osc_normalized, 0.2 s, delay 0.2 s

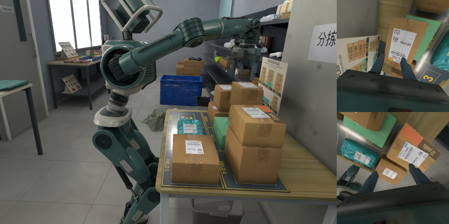R 561 -134 1140, -3 -2 -100, 71 -71 0, 84. L 654 94 1132, 37 4 -93, -93 0 -37, 44. Base. Camera 269 -1117 1307, -3 94 -34, 100 4 3

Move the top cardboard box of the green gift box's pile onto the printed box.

[0.000, 0.000, 0.000, 0.000, 0.000, 0.000, -0.53, 0.000, 0.000, 0.000, 0.000, 0.000, 0.000, 0.20, 0.022, 0.191, 0.002]
